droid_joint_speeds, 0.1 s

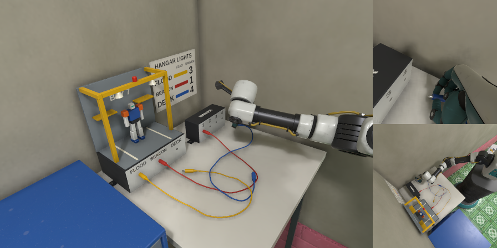R joints 16 58 83 20 -89 110, 426 -687 33, 31 -7 -95, -36 -93 -5, 0, tips 13 36 105, 19 55 107, 7 45 63, -10 43 55, -22 42 50. Torso joints 250. Base. Camera 326 123 497, 31 -82 -48, -94 -32 -7

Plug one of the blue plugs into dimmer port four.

[-0.03, 0.01, 0.03, 0.00, -0.03, 0.01, 1.00, -0.009, -0.006, 0.005, 0.000, 0.000, 0.000, 0.000, 0.000, 0.000, 0.000, 0.000, 0.000, 0.000, 0.000, 0.000, 0.000, 0.000, 0.000, 0.00]
